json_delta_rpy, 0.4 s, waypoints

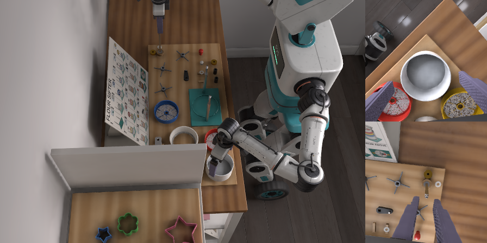R 606 -275 196, -1 0 -100, -3 -100 0, 28. L 381 355 105, 0 0 -100, 58 82 0, 128. Base. Camera 602 1020 1569, -5 -50 -86, -100 5 2

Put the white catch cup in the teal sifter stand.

{"right": {"position": {"x": 4.6, "y": -1.1, "z": -0.9}, "rotation": {"roll": -0.1, "pitch": -0.9, "yaw": 0.0}}, "left": {"position": {"x": -0.5, "y": -0.7, "z": 0.6}, "rotation": {"roll": -0.1, "pitch": 0.0, "yaw": 0.1}}, "base": {"forward": -0.1, "left": 0.0, "turn_left": 0.0}}
